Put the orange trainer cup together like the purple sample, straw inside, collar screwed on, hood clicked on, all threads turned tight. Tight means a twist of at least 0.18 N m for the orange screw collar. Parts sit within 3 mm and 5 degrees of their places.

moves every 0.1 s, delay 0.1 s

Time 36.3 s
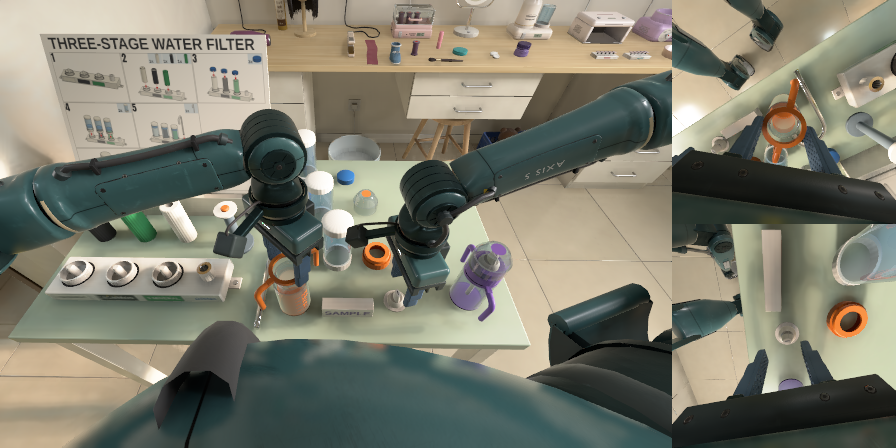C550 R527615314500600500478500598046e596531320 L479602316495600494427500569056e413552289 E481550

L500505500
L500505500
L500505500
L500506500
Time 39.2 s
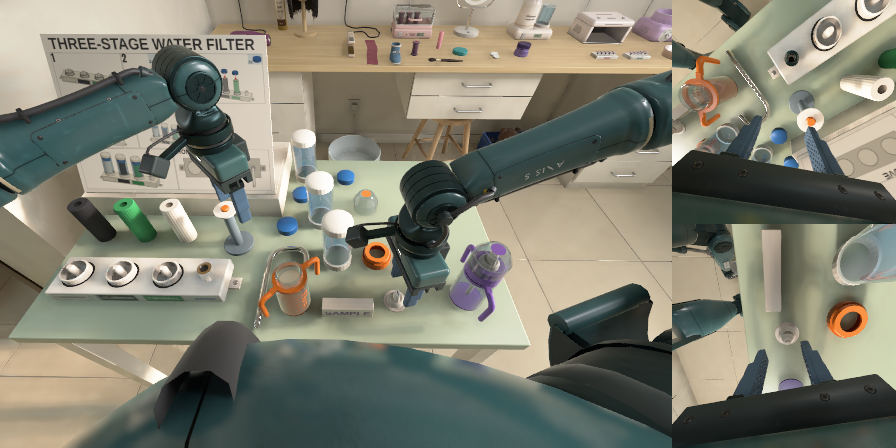C550 R527615314500600500478500598046e596531320 L450595345500600499432501573060e405545286 E481550

L491499510
L498500503
hold
hold
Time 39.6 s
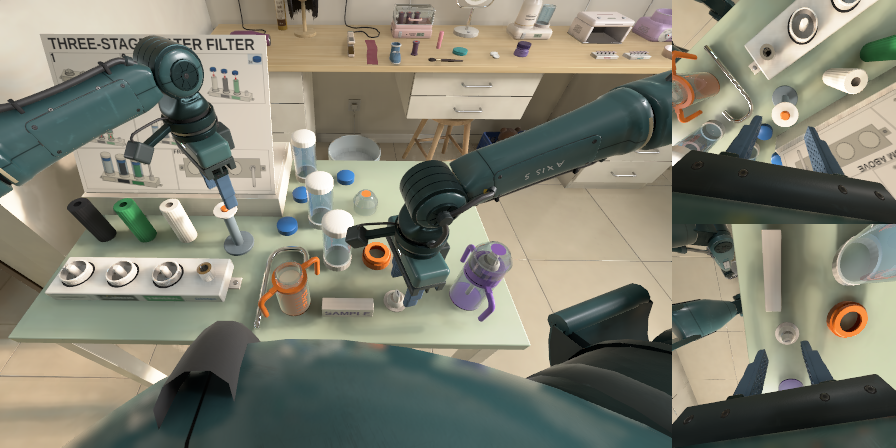C550 R527615314500600500478500597046e596531320 L446595349500600500432500574060e406545286 E481550

L499505499
L498511498
L497517498e497504498
L498520499
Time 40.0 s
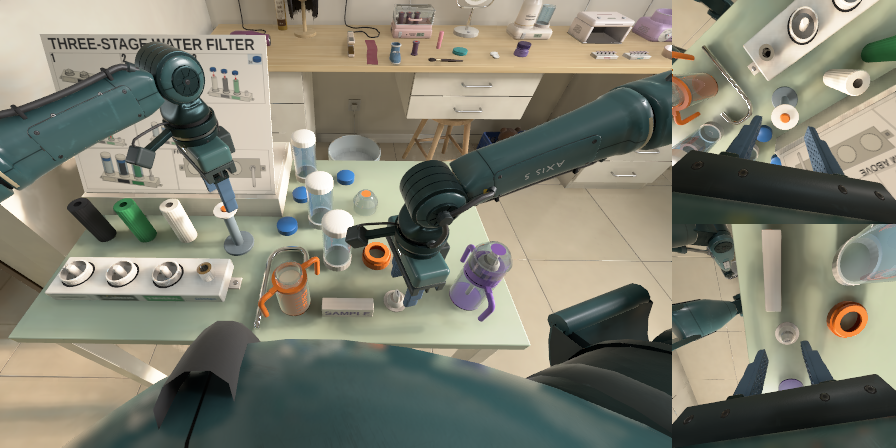C550 R527615314500600500478500597046e596531320 L445598348499600500432500574060e405547285 E481550

L499515500
L499509500
hold
hold
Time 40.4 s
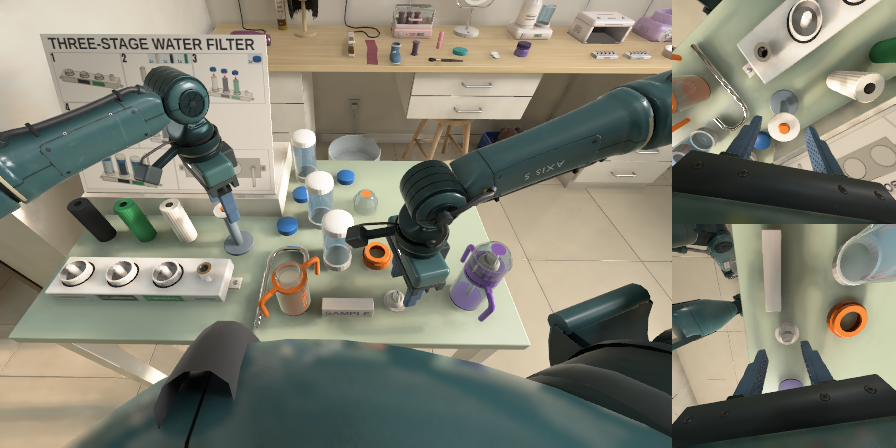C550 R527615314500600500478500597046e596531320 L445604348499600500432500574060e405549285 E481550

hold
L501500500500500499477
hold
L500500500
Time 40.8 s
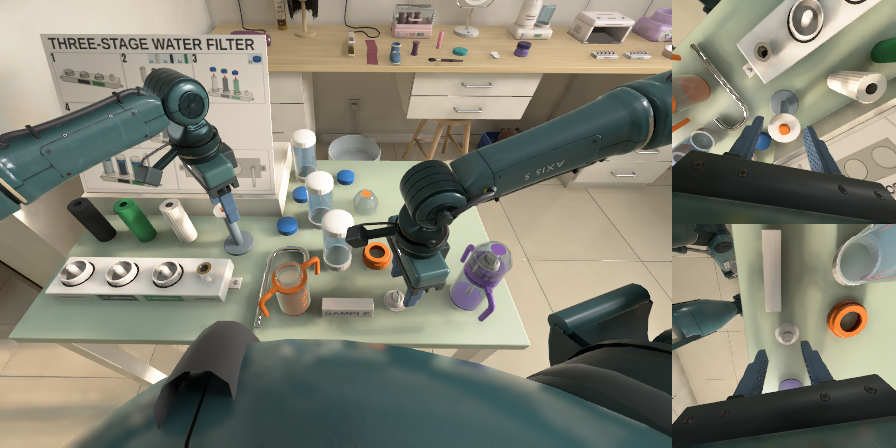C550 R527615314500600500478500598046e596531320 L445604348500600500432500574047e405549285 E481550

hold
hold
hold
L500496500500500500495
L500490500
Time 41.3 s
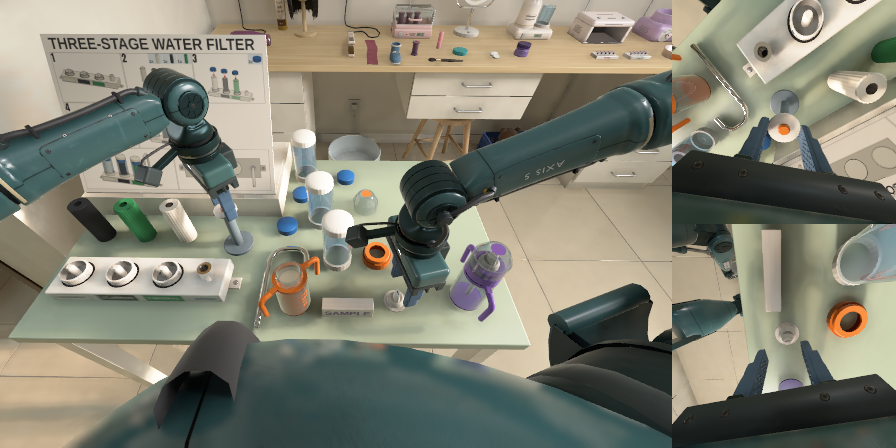C550 R527615314500600500478500598046e596531320 L445603348500600500432500574042e404548285 E481550

L500480500
L499468500
L499459500500500501500
L500457500
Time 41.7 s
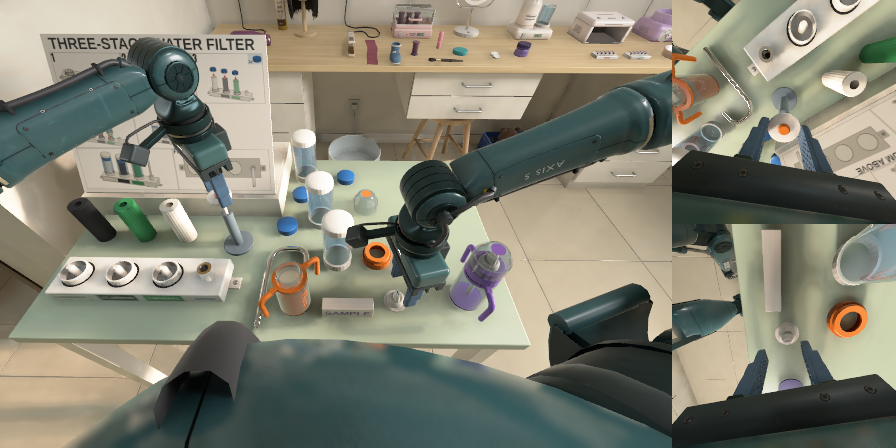C550 R527615314500600500478500598046e596531320 L445588348500600500432500574042e404542285 E481550

L504459497
L509465491
L518476481e499487499
L530488470e497493498
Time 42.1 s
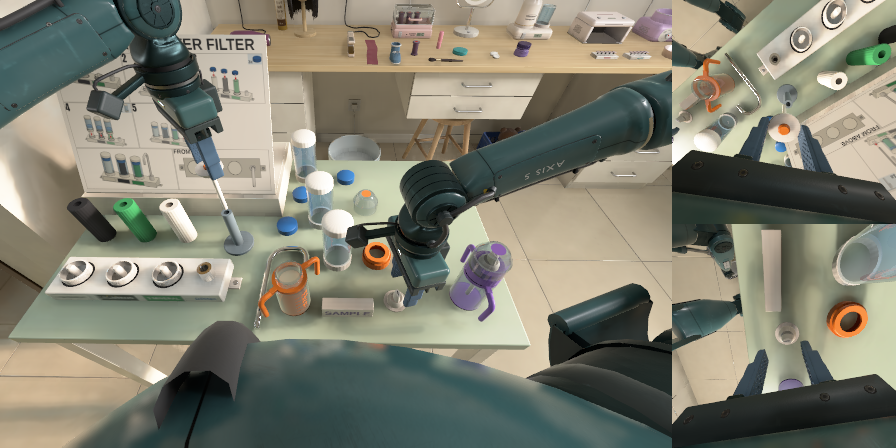C550 R527615314500600500478500598046e596530320 L449575344500600500432500574042e404535286 E481550

Re500500500 L538497462
L542501458e504493502
L542504457e506490503
L541503458e510493505
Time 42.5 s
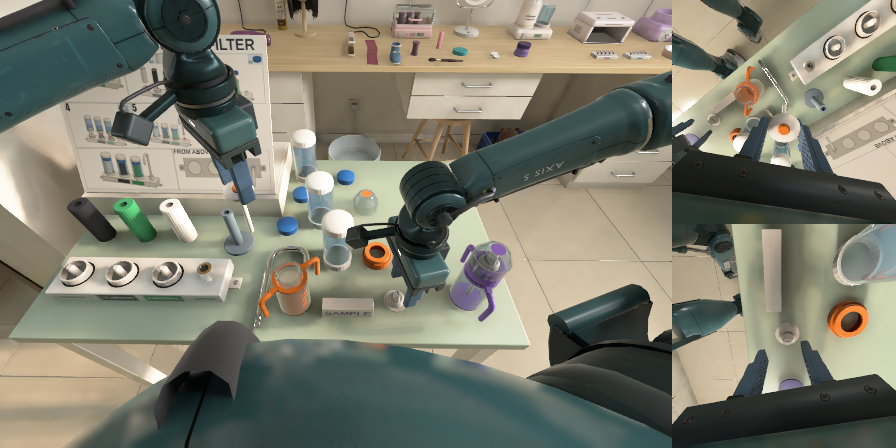C550 R527615314500600500478500598046e596531320 L470575324499600501432499574042e406533286 E481550

L534504465
L523503477
L513501487
L505501495499500500500
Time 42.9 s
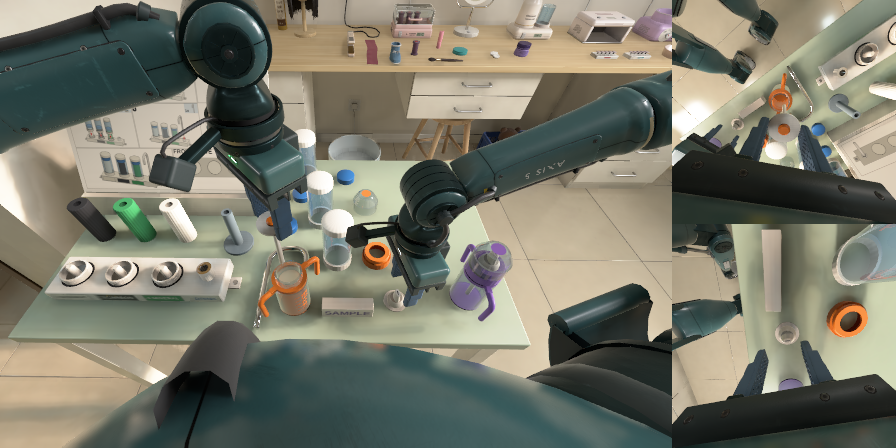C550 R527615314500600500478500597046e596531320 L478575316500600501432499573042e410532288 E481550

hold
hold
hold
L500505500
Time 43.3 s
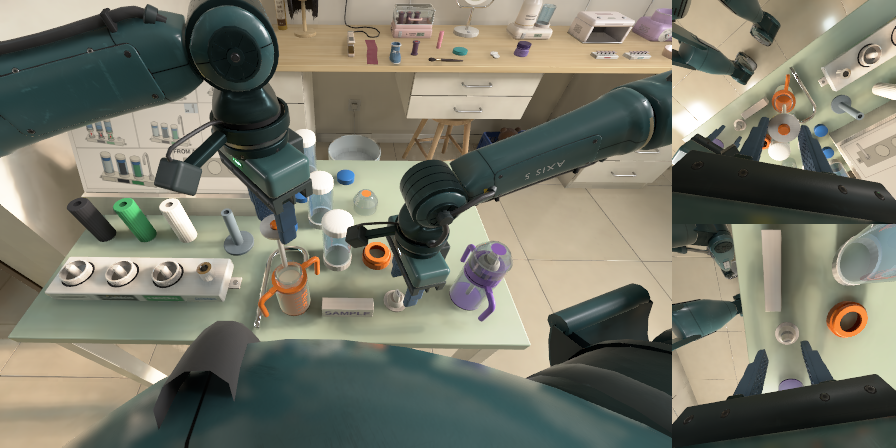C550 R527615314500600500478500598046e596531320 L479575315500600500432500574042e410532289 E481550

L500512501
L501523501
L501534501
L501540500500500499500
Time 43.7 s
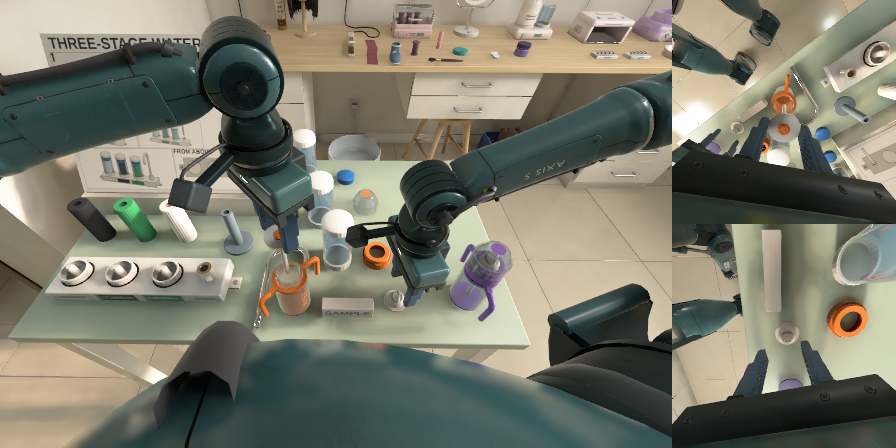C550 R527615314500600500478500598046e596531320 L479585316499600500432500573042e410538289 E481550

L500541500
L500535500
L500526500
L500516500
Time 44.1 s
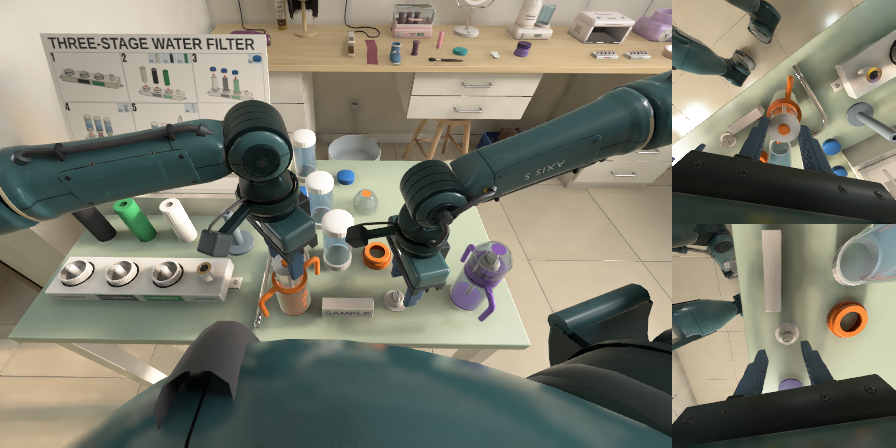C550 R527615314500600500478500597046e596531320 L479601316500600500432500574042e410546288 E481550

L500507500
L500503500
hold
hold
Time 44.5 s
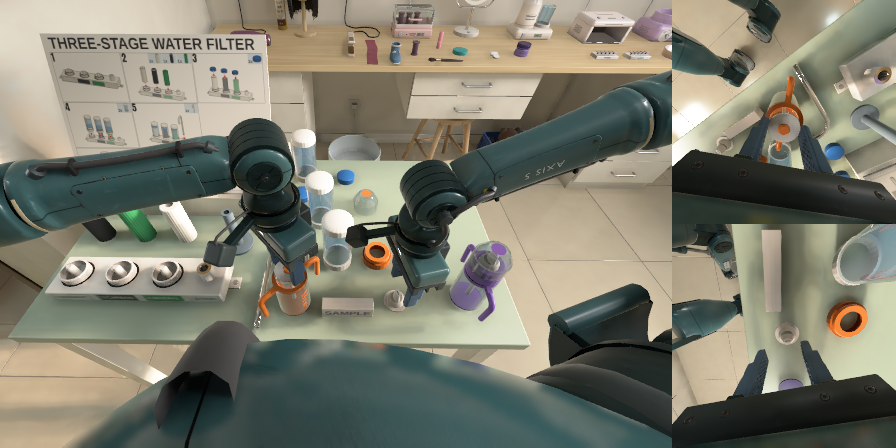C550 R527615314500600500478500598046e596531320 L479603316500600500432500574042e410548288 E481550

L500499500
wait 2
L500500500500500500510
L500500500500500500507
hold
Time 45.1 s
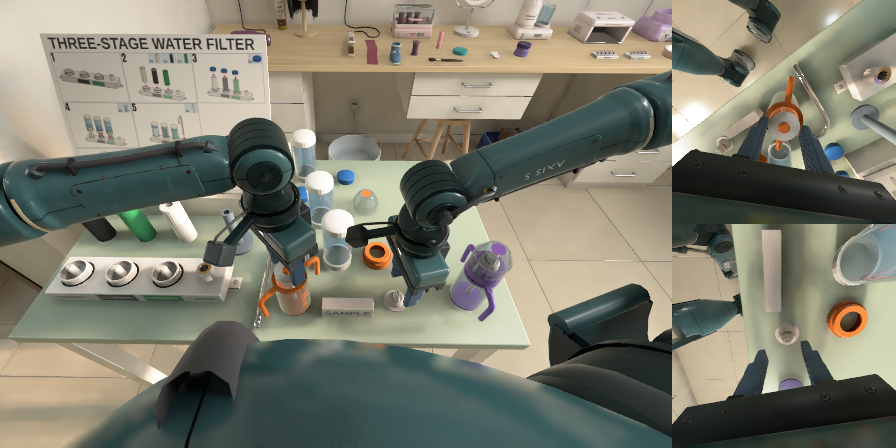C550 R527615314500600500478500598046e596531320 L479603316500600500432500574049e410547288 E481550

hold
L500498500
L500494500
L500494500
L500497500
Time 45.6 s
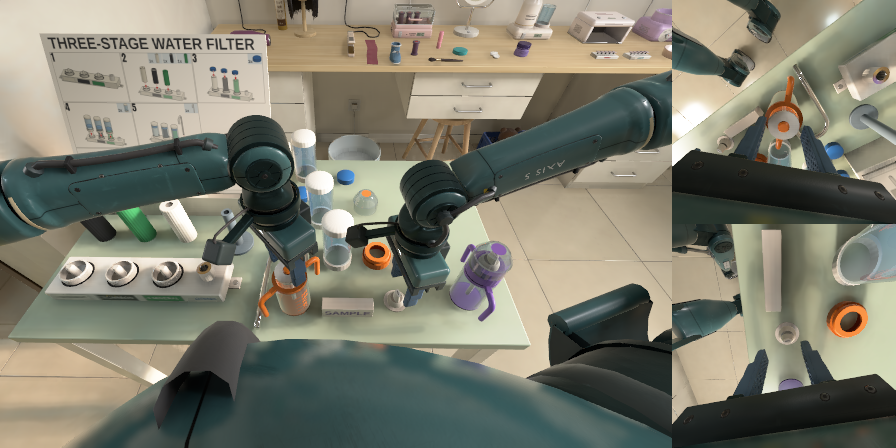C550 R527615314500600500478500598046e596531320 L479601316500600500432500574049e410547288 E481550

hold
hold
R499504501 L499495499500500500520
R498510503 L497489498
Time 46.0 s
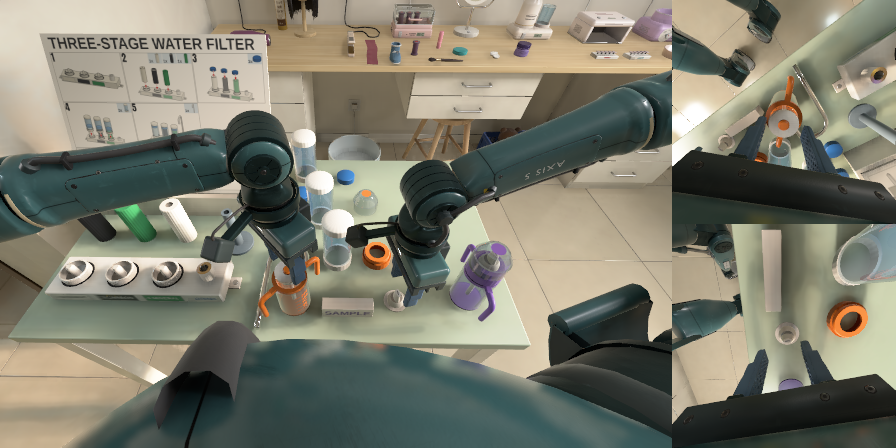C550 R526615315500600500478500598046e595531321 L479600316500600500432500574055e409546288 E481550

R498518503 L488486493499499500500e489491495
R498524503e495515505 L480487487498497499500e478490489
R499523502e498521503 L479493485495492496500e475500485
R500519501 L483499486490486493500e475509483
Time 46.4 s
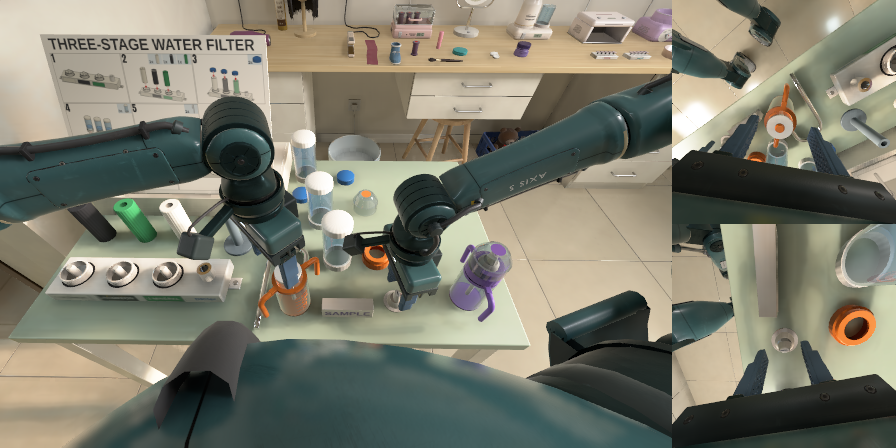C550 R526624316501600500478500598046e593537322 L473595312502600498430503571069e401544284 E481550

R500512501 L490502489486481490500
R500506500 L496502492484477489500
R500502500 L499502494484476489500
L500501495484476488500
